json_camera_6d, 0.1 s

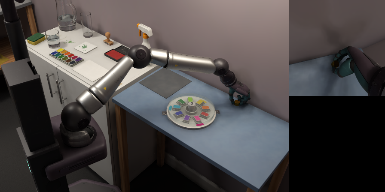R 436 27 1556, 0 78 62, 100 -1 1, 21, tips 15 29 124, 24 65 125, 6 65 125, -10 41 65, -21 39 59. Base. Camera 1006, 0 -78 -62
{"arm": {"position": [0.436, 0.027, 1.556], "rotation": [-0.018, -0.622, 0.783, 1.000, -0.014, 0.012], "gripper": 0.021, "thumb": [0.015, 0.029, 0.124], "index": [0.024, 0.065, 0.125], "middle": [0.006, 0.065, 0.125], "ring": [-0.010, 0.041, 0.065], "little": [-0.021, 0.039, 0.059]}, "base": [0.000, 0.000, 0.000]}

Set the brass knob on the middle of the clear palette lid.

{"arm": {"position": [0.434, 0.017, 1.545], "rotation": [-0.026, -0.621, 0.784, 1.000, -0.018, 0.019], "gripper": 0.005, "thumb": [0.017, 0.047, 0.118], "index": [0.022, 0.056, 0.123], "middle": [0.006, 0.057, 0.122], "ring": [-0.010, 0.041, 0.063], "little": [-0.020, 0.040, 0.056]}, "base": [0.000, 0.000, 0.000]}
